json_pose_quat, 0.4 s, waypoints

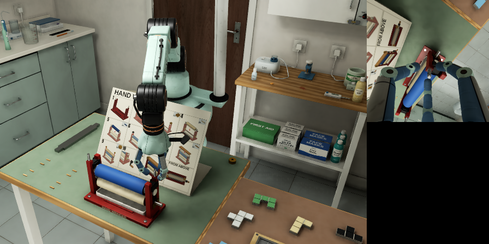R 563 282 167, -4 -1 -100, 100 1 -4, 38, tips 0 -27 146, 24 14 147, -23 13 146. Base. Camera 1256 749 816, -76 -41 -50, -48 88 1
{"arm": {"position": [0.563, 0.282, 0.167], "rotation": [0.012, -0.702, -0.711, 0.018], "gripper": 0.038, "thumb": [0.000, -0.027, 0.146], "index": [0.024, 0.014, 0.147], "middle": [-0.023, 0.013, 0.146]}, "base": [0.000, 0.000, 0.000]}

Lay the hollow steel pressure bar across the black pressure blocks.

{"arm": {"position": [0.564, 0.256, 0.212], "rotation": [-0.004, -0.684, -0.729, -0.018], "gripper": 0.065, "thumb": [0.000, -0.041, 0.147], "index": [0.036, 0.021, 0.147], "middle": [-0.035, 0.020, 0.147]}}
